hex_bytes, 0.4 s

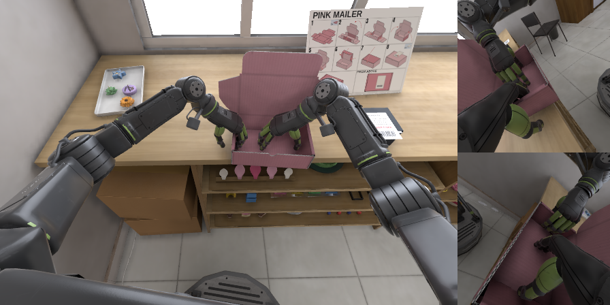R 167 547 435, 9 100 0, -99 9 8, 94, tips 17 -3 124, 21 106 124, 4 107 125, -13 107 122, -28 104 102. L 4 545 441, 1 100 -4, -100 1 4, 32, tips 15 -24 125, 21 -70 126, 4 -71 126, -13 -71 122, -27 -72 109. Base. Head 8 53. Camera 1369, 0 80 60, 100 0 0

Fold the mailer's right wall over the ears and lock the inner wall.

8047798008487F97FD00E8008008008008008008008008008008008008008008007F87FB7FE800800800B198008008008008107F57FD80C7F780280D80B8017F980D800800800800800
